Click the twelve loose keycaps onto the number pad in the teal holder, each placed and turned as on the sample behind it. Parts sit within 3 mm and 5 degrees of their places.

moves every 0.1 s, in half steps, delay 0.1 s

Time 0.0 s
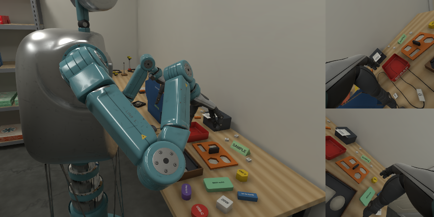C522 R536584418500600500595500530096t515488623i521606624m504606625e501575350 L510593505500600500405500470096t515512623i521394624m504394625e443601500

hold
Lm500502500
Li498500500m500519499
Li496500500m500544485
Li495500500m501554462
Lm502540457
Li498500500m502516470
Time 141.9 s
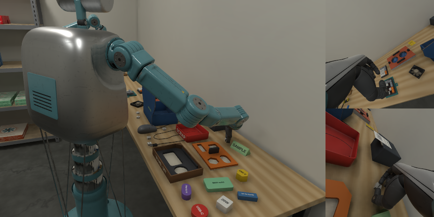C522 R588640492501600503523497597007t517531606i518561607m506543574e529573428 L418550619503600502421503439012t518472606i517434608m507457574e334528580

R500498500t501503499i501496499m500500497
R500492500t500503499i501495499m500500497
R498480504t500504498i501494498m500500497
R494464508t500505498i501493498m500500497
R485436522
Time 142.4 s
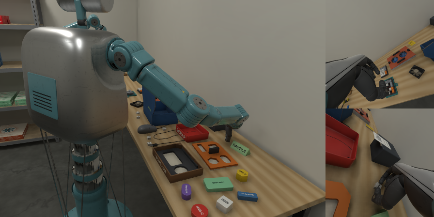C522 R587635493501600503523497597006t518532606i518561608m506544568e529572426 L418550619503600502421503439012t518472606i517434608m507457574e334528580

R471412538i501493497m500500497
R460402550
R450404559t500506497m500500497
R442410563
R436412560
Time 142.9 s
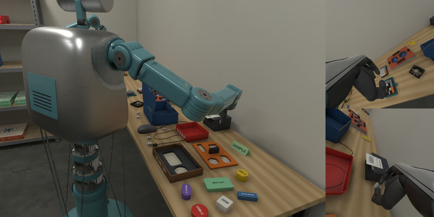C522 R576611507501600503523497597006t518531607i518560609m506544564e533562421 L418550619503600502421503439012t518472606i517434608m507457574e334528580

R433414559502498501500m500501499
R429418557
R425420556
R420420552
R417420548
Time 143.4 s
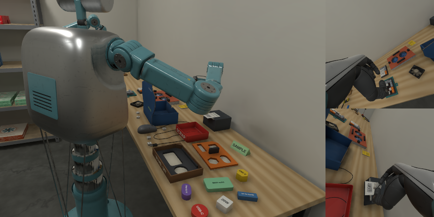C522 R556589521501600504522496598006t518531607i518560609m506545563e537559428 L418550619503600502421503439012t518472606i517434608m507457574e334528580

R414422545
R412424541
R409426538
R406426533
R406428528
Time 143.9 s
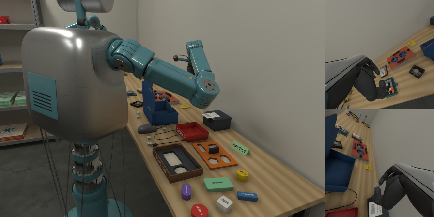C522 R535570531501600504522496597006t518531607i518560609m506545563e540559447 L418550619503600502421503439012t518472606i517434608m507457574e334528580

R411434522
R422442515e504470575
R442458509e507462546
R465476505e509464521
R484490502e504480506
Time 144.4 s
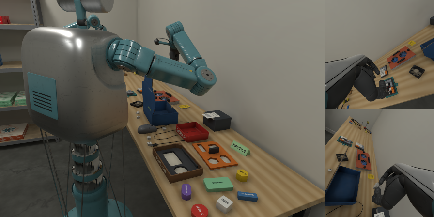C522 R514555536501600504522496597006t518531607i518560609m506545563e542552463 L418550619503600502421503439012t518472606i517434608m507457574e334529580

hold
hold
hold
hold
B502505496
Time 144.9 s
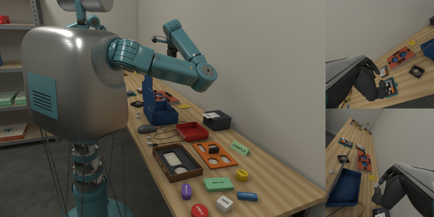C522 R513555536501600504522496598006t518531607i518560609m506545563e542551463 L418550619503600502421503439012t518472606i517434608m507457574e334528580

B506515490
B511525484
B515534478
B519542472
B522548468
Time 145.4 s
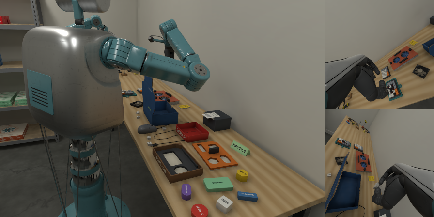C522 R509555542501600504529496596006t518531607i518560609m506545563e532551467 L420550632503600502416503445012t518472606i517434608m507457574e333528599

B525553465
B526556462
B527558461
B527558461
B526556462
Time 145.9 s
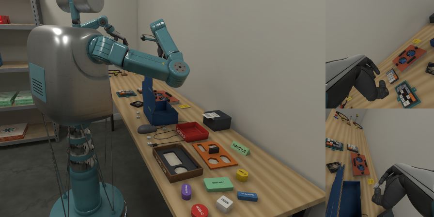C522 R501555557502600504542496591006t518531607i518560609m506545563e513551480 L426550659503600501409503458012t518472606i517434608m507457574e336528639

B524552465
B521547469
B518540473
B515532478
B510523484
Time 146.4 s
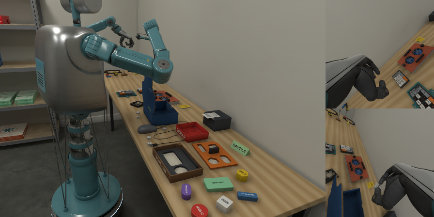C522 R496555570502600503553496585006t518531607i518560609m506545563e499551491 L434550680503600501405503469012t518472606i517434608m507457574e342528670

B506514491
B502506496
B500507495
B500517489
B502529482
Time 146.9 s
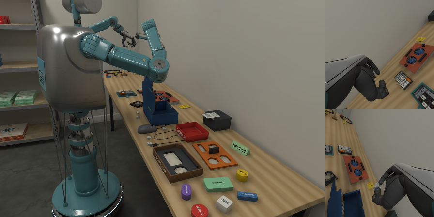C522 R495555571502600504555496583006t518531607i518560609m506545563e494551494 L436549683503600501404503472012t518472606i517434608m507457574e343528678

B503540476
B504549470
B505556466
Rt499505498i501493496 B505560463
B505563461
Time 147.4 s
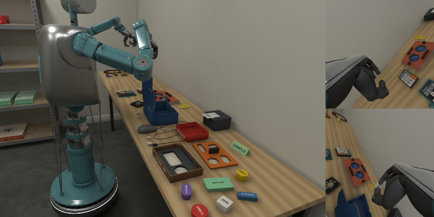C522 R482555582502600503565496576006t518531607i518560609m506545563e473551504 L437550700503600501401503484012t518472606i517434608m507457574e345528705

B505564460
B505562461
B505559463
B505554466
B504547470
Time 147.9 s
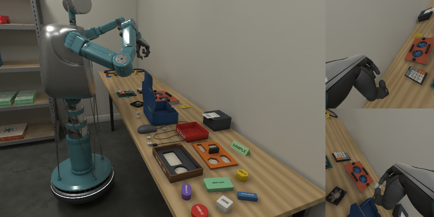C522 R469555596503600503575496566006t517531607i518560608m506545563e449551520 L442550719503600500400503498012t518472606i517434608m507457574e351528737

B503539475
B502529481
B501518488
B500507496
hold
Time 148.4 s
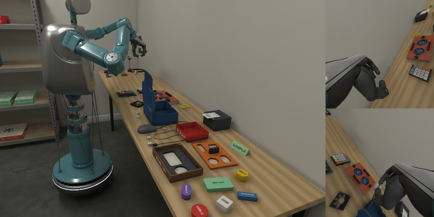C522 R464555602503600502579496561006t517531607i518560608m506545563e439551527 L445550727503600500400503505012t518472606i517434608m507457574e356528751

hold
hold
hold
hold
hold
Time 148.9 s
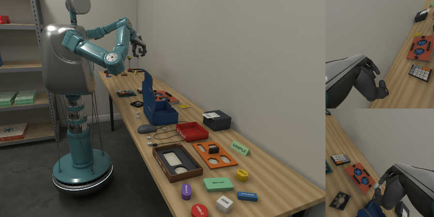C522 R465555601503600502579496561006t517531607i518560608m506545563e439551527 L445550726503600500400503504012t518472606i517434608m507457574e356528750

R496508509
R490520524
R480536544500502500500
R470552561500504500500
R463568580500506500500
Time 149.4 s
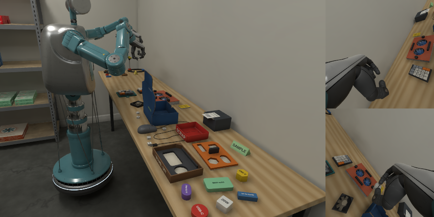C522 R461562610503600502580496560006t517531607i518560608m506545563e441556533 L445550726503600500400503504012t518472606i517434608m507457574e356528750

R459576589500508500500
R457580593500510500500
R457582593500510500500
R457580593500510500500
R456582592500510500500
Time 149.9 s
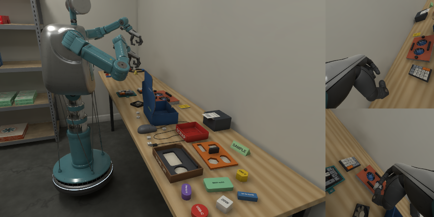C522 R449583634503600501585497552006t517531607i518560608m506545563e441568556 L445550726503600500400503504012t518472606i517434608m507457574e356528750

R456582590501510498500
R459584589503510499500
R459586589502510501500e464534576
R460586587500510500500e461528575
R460588585500510500500e455526572
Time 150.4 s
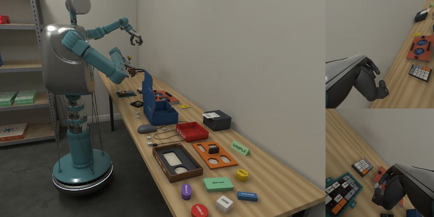C522 R438606658503600501590497544006t517531607i518560608m506545563e431578578 L445550726503600500400503504012t518472606i517434608m507457574e356528750

R462592582502510501500e452524569
R467590571502508501500e469506561
R474582557e485488552
R488562534503504499500e491488533
R496542516
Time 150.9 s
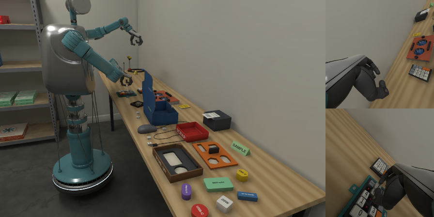C522 R430628675504600501592496538006t517531607i518560608m506545563e424579594 L445550726503600500400503504012t518472606i517434608m507457574e356528750

R498522504
hold
R503502499
hold
hold
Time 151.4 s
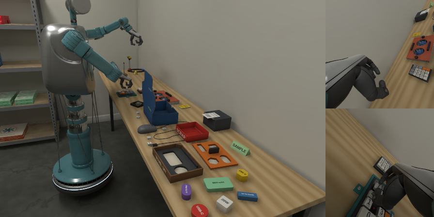C522 R430631676504600502593496538006t517531607i518560608m506545563e423580594 L445550726503600500400503504012t518472606i517434608m507457574e356528750

hold
R503506499506502502500
R504512500511504505500
R503514499509502504500
R500512500
R500510500
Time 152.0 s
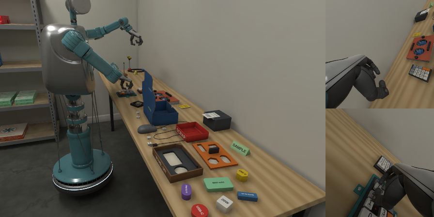C522 R430633676501600507593496536006t517531607i518560608m506545563e422582591 L445550726503600500400503504012t518472606i517434608m507457574e356528750

R500508500t500504498i501495497
R500506500t500502499i500498499
Rt500499500i500501500
R500504500t500498500i500501500
R500502500t500497500i500502500
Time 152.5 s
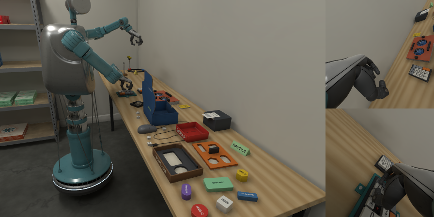C522 R430634676501600507593496536007t517531607i518561608m506545563e422582591 L445550726503600500400503504012t518472606i517434608m507457574e356528750

R500496500t500496501i500503500
R500490500t500500501i500499500
R500490500494500498500i500499500m500499502
R501496498489500495500t501503500m500499506
R500500500491500496500t501502499
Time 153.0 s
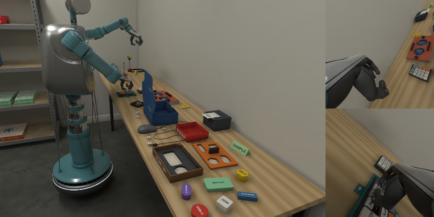C522 R430633676502600504593496536008t517530607i518562608m506544564e422581593 L445550726503600500400503504012t518472606i517434608m507457574e356528750

Rm500500506
Rm500500505
Rm500500504
Rt500502500i501497499m500500503
Rt500505500i501494499
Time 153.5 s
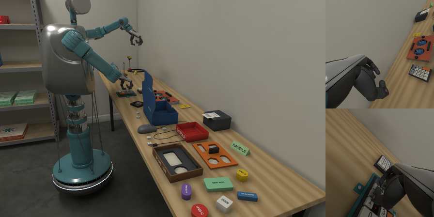C522 R430633675503600502593496536006t518532606i518562608m506543573e422581594 L445550726503600500400503504012t518472606i517434608m507457574e356528750

R500502500
R500504500i500495500
R500504500i500496500
R500504500t500501500i501496500
R500506500t500502500i501496500
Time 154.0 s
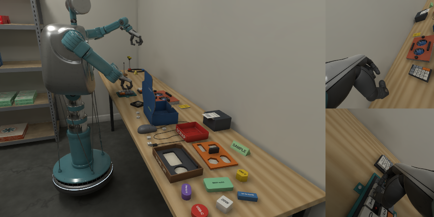C522 R430634675503600502593496536000t518537606i519554608m506543574e421581594 L445550726503600500400503504012t518472606i517434608m507457574e356528750

R500510500t500503500i500498500
R500512500t500504500
R499518497t500504500
R499522497
R500526496497502501500t500499500i500499500
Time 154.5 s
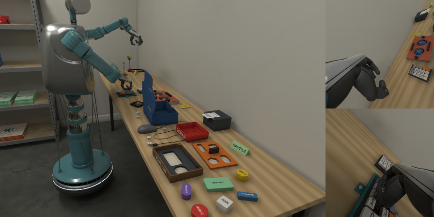C522 R430635676504600503593495537000t517541606i519552607m507543574e421582594 L445550726503600500400503504012t518472606i517434608m507457574e356528750

R500528496t501501499i501497499m500500498
R500528496t501503498i501495498m500500497
Rt501504499m500500497
Ri500496500m500500497
Rm500500497
R499522497m500500497
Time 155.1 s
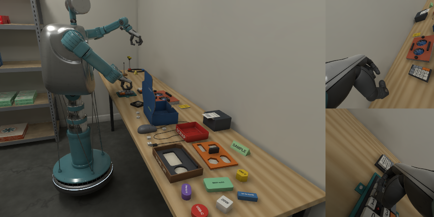C522 R430635676504600503593495536000t517540604i520551605m507543570e420582594 L445550726503600500400503504012t518472606i517434608m507457574e356528750

R498506495
R498488495t501504500m500500498e511492500
R495468491497498501500t501500500i500501500m499500500
R495454481500494500500t500494501i499509501m500499503
R498454441500486500500t500489502i498515501m500500505
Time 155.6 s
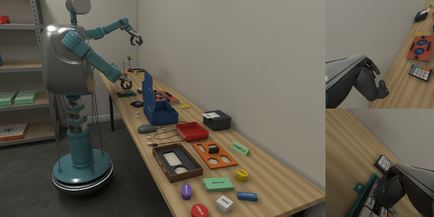C522 R430631675503600502593496537000t518539605i519552606m506543568e424580592 L445550726503600500400503504012t518472606i517434608m507457574e356528750

R504456400500480500500t499489502m500500505e552494394
R510466376500476500500t500493501m500501503e554486369
R510478370499474502500t500497499m500500502e544478358
R513486369499476502500e529472350
R517490369499478502500e514462346
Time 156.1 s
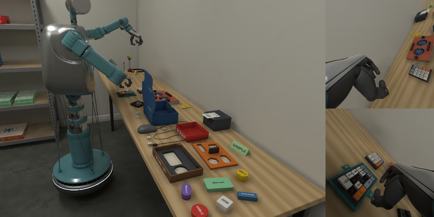C522 R432622646503600503584496555012t517528606i517566608m506543574e435576558 L445550726503600500400503504012t518472606i517434608m507457574e356528750

R522494368499478502500e499450344
R524498369498480499500e483438346
R525500372498482499500
R528500373500486500500
R531504372499488502500
